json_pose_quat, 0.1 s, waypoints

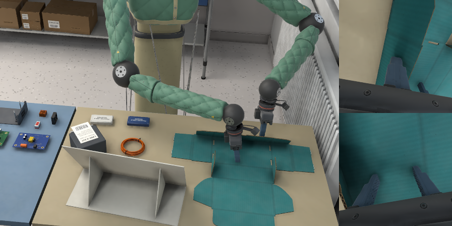R 777 275 867, 4 21 -98, 99 -17 0, 66. L 709 393 906, 25 -5 -97, 95 -16 26, 0. Base. Camera 2065 -177 2147, -77 9 -63, 9 100 4
{"right": {"position": [0.777, 0.275, 0.867], "rotation": [0.068, -0.761, -0.640, -0.082], "gripper": 0.066}, "left": {"position": [0.709, 0.393, 0.906], "rotation": [0.100, 0.757, 0.640, 0.083], "gripper": 0.000}, "base": [0.000, 0.000, 0.000]}

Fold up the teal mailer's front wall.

{"right": {"position": [0.774, 0.275, 0.859], "rotation": [0.068, -0.759, -0.643, -0.077]}, "left": {"position": [0.676, 0.424, 0.903], "rotation": [0.111, 0.754, 0.640, 0.094], "gripper": 0.040}, "base": [0.000, 0.000, 0.001]}
